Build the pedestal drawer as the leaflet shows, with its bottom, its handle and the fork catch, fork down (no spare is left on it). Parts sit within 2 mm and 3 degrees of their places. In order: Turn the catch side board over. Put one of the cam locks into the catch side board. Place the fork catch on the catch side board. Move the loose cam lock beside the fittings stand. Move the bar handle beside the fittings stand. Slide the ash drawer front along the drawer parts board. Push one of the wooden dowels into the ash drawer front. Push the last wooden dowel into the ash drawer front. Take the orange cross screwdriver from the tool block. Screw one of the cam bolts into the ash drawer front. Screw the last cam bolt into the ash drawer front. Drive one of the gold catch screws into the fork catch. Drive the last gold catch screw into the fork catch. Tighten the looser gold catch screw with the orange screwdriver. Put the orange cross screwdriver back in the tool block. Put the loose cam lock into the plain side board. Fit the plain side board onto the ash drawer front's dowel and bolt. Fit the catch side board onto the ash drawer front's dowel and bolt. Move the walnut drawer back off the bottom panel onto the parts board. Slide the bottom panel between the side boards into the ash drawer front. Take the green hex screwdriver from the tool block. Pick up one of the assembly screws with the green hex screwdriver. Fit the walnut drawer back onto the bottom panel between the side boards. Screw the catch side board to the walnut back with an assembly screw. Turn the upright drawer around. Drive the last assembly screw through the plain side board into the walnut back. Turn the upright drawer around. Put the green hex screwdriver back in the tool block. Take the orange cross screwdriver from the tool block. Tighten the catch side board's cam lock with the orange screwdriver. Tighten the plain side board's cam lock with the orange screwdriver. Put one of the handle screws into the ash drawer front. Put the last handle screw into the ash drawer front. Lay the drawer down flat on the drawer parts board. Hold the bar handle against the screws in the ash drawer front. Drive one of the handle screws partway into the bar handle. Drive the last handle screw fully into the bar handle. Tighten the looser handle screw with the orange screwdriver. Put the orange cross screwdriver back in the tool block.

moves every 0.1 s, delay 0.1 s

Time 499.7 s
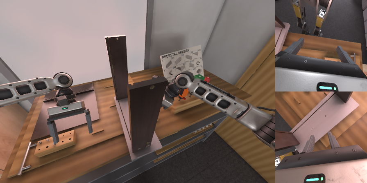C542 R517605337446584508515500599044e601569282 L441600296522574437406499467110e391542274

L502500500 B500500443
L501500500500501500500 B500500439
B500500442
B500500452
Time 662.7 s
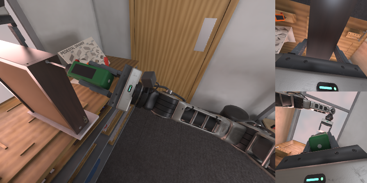C542 R469534306408465517535446576042e586579285 L394535337497600502462501407087e395496265

R495499503
hold
hold
hold
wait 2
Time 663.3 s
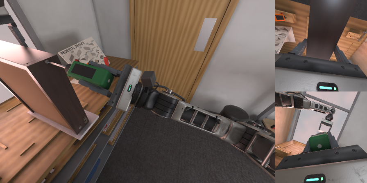C542 R469534306408464517535446577042e586579285 L394535337497600502462501407087e395496265

hold
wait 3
R496499502 L506499500502501497500
R497498501 L505499500501501498500
R498498500 L503499500500500499500
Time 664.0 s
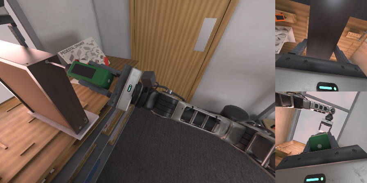C542 R469534306408464517535446577042e585579285 L394535337497600502462501407087e395496265

R500497499 L501499500
R503497498 L500499500499499500500
R508497495 L499499500
R517498491
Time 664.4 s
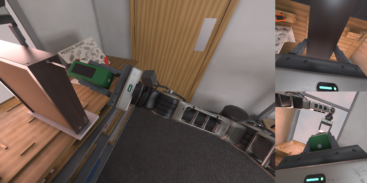C542 R469534306408465518535447577042e586579285 L394535337497600502462501407087e395496266

R525499488 L499499499
R529501489
R530500488 L500497499
R524500489 L500493499
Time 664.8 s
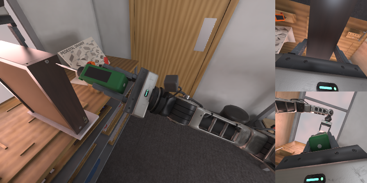C542 R480534301409464518535450579042e595579278 L393535337497600502462501407087e395496266

R515500493 L500489499
R507499497 L501485499
L502483498
L503483498
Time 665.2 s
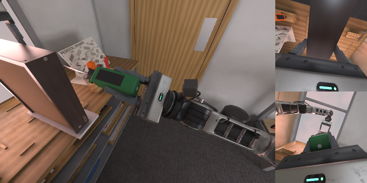C542 R486534299408464518535450579042e603578272 L394532337497600501463500407087e397495266

L504483499
hold
hold
R501499498
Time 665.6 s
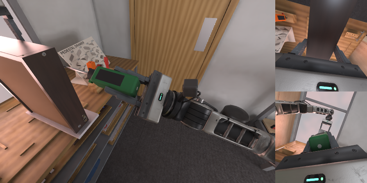C542 R486534299409464518535450579042e603578272 L394530337498600501463500407087e398494267

L501492497
hold
hold
R502499498
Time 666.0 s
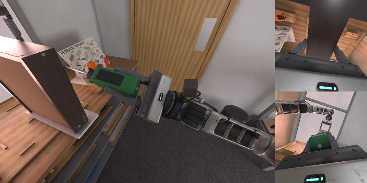C542 R486534299408464518535450579042e603578272 L394530337497600501463500407087e398494267

R503499497
hold
hold
hold
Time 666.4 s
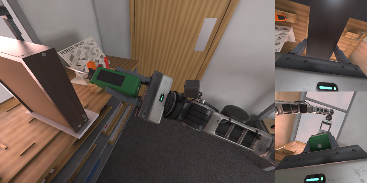C542 R487534298408464518535450579042e603577271 L394530337497600501463500407087e398494266

hold
L501491498
R501499498 L501489498501501501500
L502489498500505501500
L502491499500510501500
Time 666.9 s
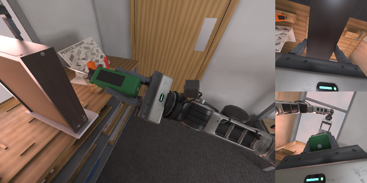C542 R486534298408464518535450579042e603578271 L394529337497600501460500408087e398494267

L502493498500516501500
L501493498500521501500
L501492498500526501500e502496500
L502492498500530501500e503496500
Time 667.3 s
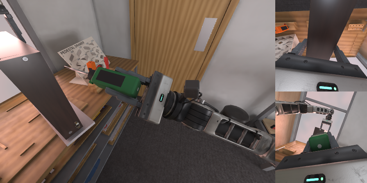C542 R486534298408464518535450579042e603578271 L394529337497600501433499426087e398495267

L502492499500532501500e502498500
L502492499500533501500
L501492498500532501500
L501493498499532501500
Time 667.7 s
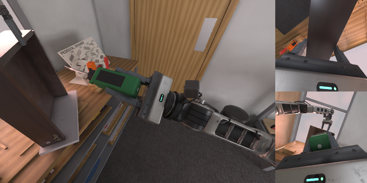C542 R486534298408464518535450579042e603578271 L394529337497600501405498470087e397495267

L501493498499532501500
L502493498500532501500
L502492498500532501500
L502492499500532500500
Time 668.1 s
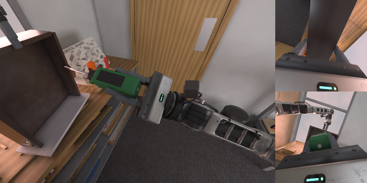C542 R486534298408464518535450579042e603578271 L394529337497600501401497515087e397496267

L502492498499532500500
L502493498499532501500
L501493498500532501500
L501492498500532501500
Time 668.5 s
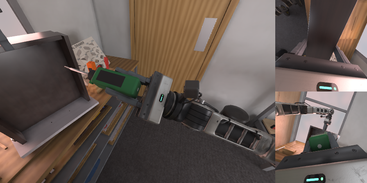C542 R486534298408464518535450579042e603578271 L394529337497600501422497563087e397497268

L502492499499533501500e504497500
L502492498499533501500e504496501
L502492498499532500500e503498501
L501492498499531501500
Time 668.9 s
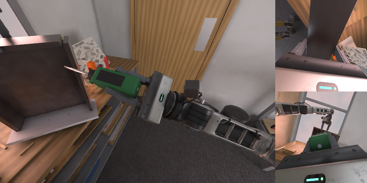C542 R486534298408464518535450579042e603578271 L394529337497600501464498593087e396497268

L502493498500532501500
L502493498500532501500
L502492498499528501500
L501492498499522501500
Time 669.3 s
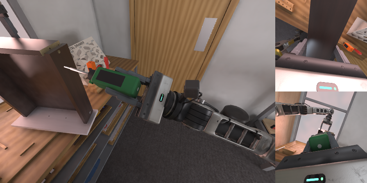C542 R486534298408464518535450579042e603578271 L394529337497600502519499598087e396498268

L501492498499516501500
L502493498500511500500
L502495499501505500500
L501498499
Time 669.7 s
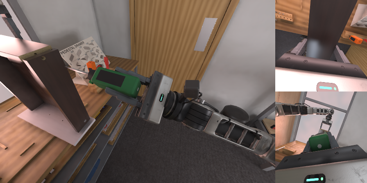C542 R486534298408464518535450579042e603578271 L394529337497600501537500593087e396499268

L500501498
L500503498
L500503498
L501502498
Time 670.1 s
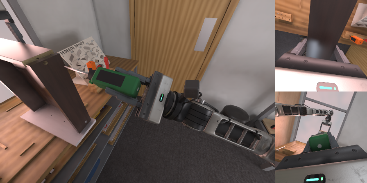C542 R486534298408464518535450579042e603578271 L393534337497600501537500593087e394501267

L501501498
L501502498
L500503499
L499503499
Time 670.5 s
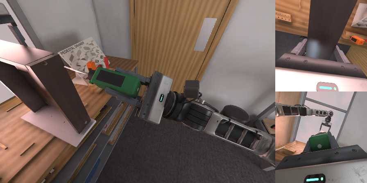C542 R486534298409464518535450579042e603578271 L394535337496600502537500593087e393501267

hold
L498503498
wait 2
L500499499500499500500
hold
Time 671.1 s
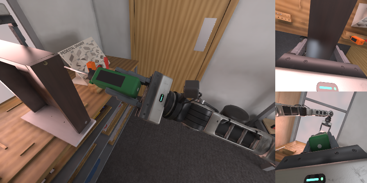C542 R486534298409464518535450579042e603578271 L394535337496600502537500593087e393501267

hold
hold
L500500498500501500523
hold
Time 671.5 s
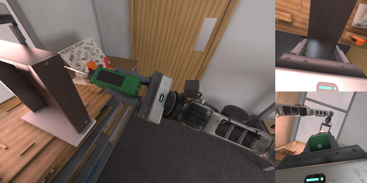C542 R486534298409464518535450579042e603578271 L394535337496600501536500593087e394501268

L499501499
hold
hold
L499497499
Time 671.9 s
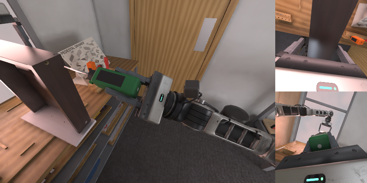C542 R486534298409464518535450579042e603578271 L394535337496600501537500593110e393501268

L499492498500501499500
L500483499
L501474499
L501475499
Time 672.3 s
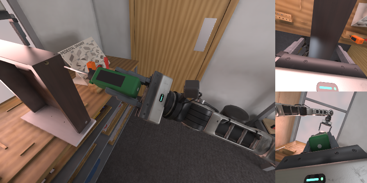C542 R486534298409464518535450579042e603578271 L394529337497600502538500593110e396499269

L501482499
L500490500
hold
hold
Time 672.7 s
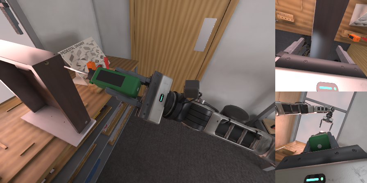C542 R486534298409464518535450579042e603578271 L394522337497600502538500593110e399496270

hold
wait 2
L499500501
hold
L500500500
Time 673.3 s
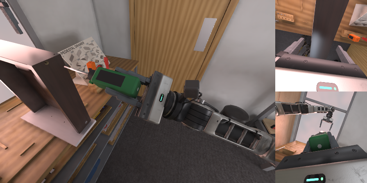C542 R486534298409464518535450579042e603578271 L393522337497600502538500593110e399496270

hold
hold
L500500500 B500500501
B500500505
B500500512
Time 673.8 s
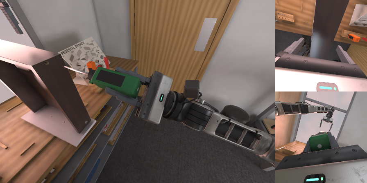C542 R486534298409464518535450579042e603578271 L394522337497600501538500593110e399496270

B500500521
L499500499 B500500528
R499499500 B500500535
B500500541
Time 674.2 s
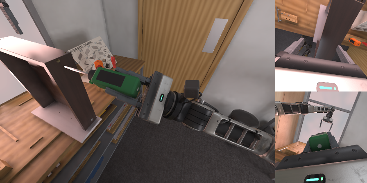C542 R486534298409464518535450579042e603578270 L393523337497600501538500593110e399497271

B500500548
L499500499 B500500554
B500500559
R499499499 B500500564
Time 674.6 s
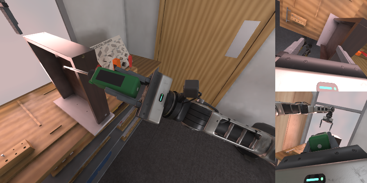C542 R486534298409464518535450579042e604578269 L393523337497600502538500593110e400497272

B500500569
B500500573
B500500576
B500500578
